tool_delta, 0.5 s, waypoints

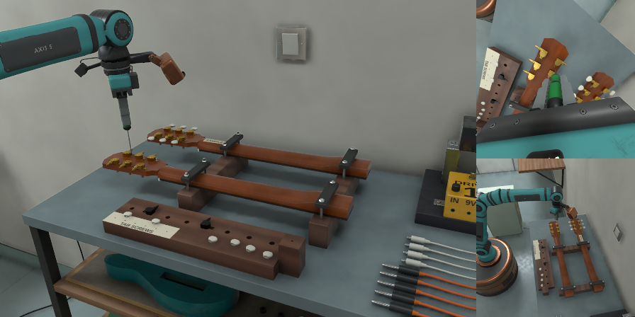R -302 365 1048, 1 100 1, -32 0 95, 20. Base. Camera 555, -2 42 91, 100 4 0

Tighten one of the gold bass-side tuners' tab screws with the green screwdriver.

R500500508502501637481 B500500500
